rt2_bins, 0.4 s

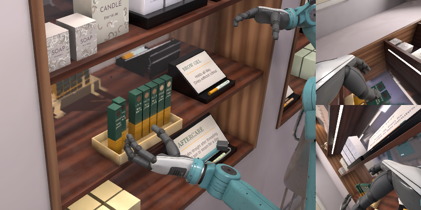R 370 -70 268, -22 96 -15, 95 24 20, 96, tips 15 -12 123, 21 106 124, 4 106 125. L 393 384 119, 93 -15 35, -15 -99 -2, 63, tips 15 -7 125, 22 -85 126, 4 -85 125. Camera -226 1104 785, 53 -66 -52, -76 -64 4

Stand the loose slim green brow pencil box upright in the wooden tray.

1 128 128 128 128 128 128 0 128 128 128 128 128 128 128 128 128 128 128 128 128 128 128 87 128 128 128 128 128 128 128 128 128
